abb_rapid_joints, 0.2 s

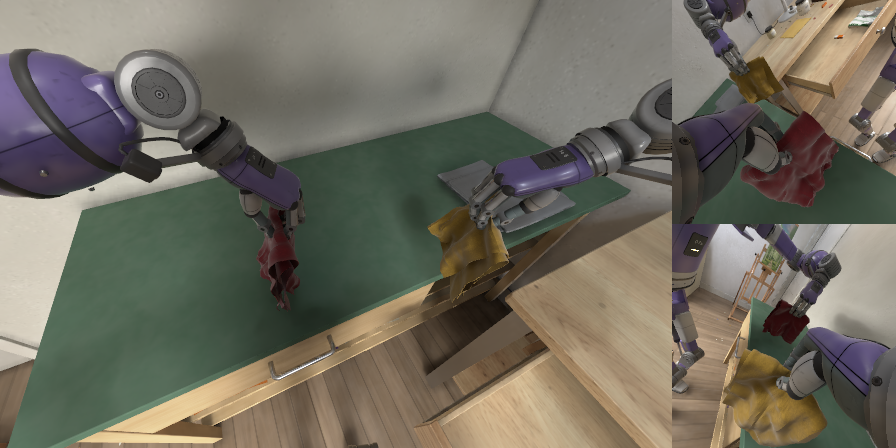R joints 73 71 -48 100 124 -78 -67, 416 -249 343, 0 20 -98, 1 98 20, 0, tips 15 43 122, 16 57 125, 3 56 124, -13 52 121. L joints 101 51 -75 117 100 -74 -26, 399 100 342, 0 15 -99, 0 99 15, 0, tips 16 -44 122, 21 -59 125, 4 -57 124, -13 -53 121. Torso joints 474. Base. Head 0 49. Camera 144 0 652, 66 0 -75, 0 -100 0
T_ROB_R: MoveAbsJ [73.5,71.3,-47.8,100.4,124.3,-77.9,-67.0], vmax, fine, tool0;
T_ROB_R: g_MoveTo 0.0;
T_ROB_R: Set_thumb [14.6,42.5,122.0];
T_ROB_R: Set_index [16.3,57.1,124.8];
T_ROB_R: Set_middle [3.4,55.8,124.4];
T_ROB_R: Set_ring [-12.5,51.8,121.5];
T_ROB_L: MoveAbsJ [100.6,51.1,-74.6,116.6,100.3,-73.9,-26.3], vmax, fine, tool0;
T_ROB_L: g_MoveTo 0.0;
T_ROB_L: Set_thumb [16.0,-44.1,122.0];
T_ROB_L: Set_index [21.0,-59.2,125.2];
T_ROB_L: Set_middle [4.0,-57.1,124.3];
T_ROB_L: Set_ring [-12.6,-53.3,121.2];
Set_torso [473.7];
Set_base [0.0,0.0,0.0];
Set_head [0.0,48.8];

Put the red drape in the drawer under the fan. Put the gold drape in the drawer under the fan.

T_ROB_R: MoveAbsJ [73.5,71.2,-47.8,100.4,124.2,-77.9,-66.8], vmax, fine, tool0;
T_ROB_R: Set_thumb [19.3,67.2,109.2];
T_ROB_R: Set_index [19.3,38.4,117.0];
T_ROB_R: Set_middle [4.3,47.8,120.6];
T_ROB_R: Set_ring [-12.5,51.4,121.3];
T_ROB_L: MoveAbsJ [100.6,51.2,-74.6,116.7,100.3,-73.8,-26.4], vmax, fine, tool0;
T_ROB_L: Set_thumb [19.1,-67.9,109.8];
T_ROB_L: Set_index [20.2,-41.8,117.5];
T_ROB_L: Set_middle [4.9,-50.1,121.2];
T_ROB_L: Set_ring [-12.6,-53.2,121.1];
Set_base [-7.6,-5.1,-6.9];
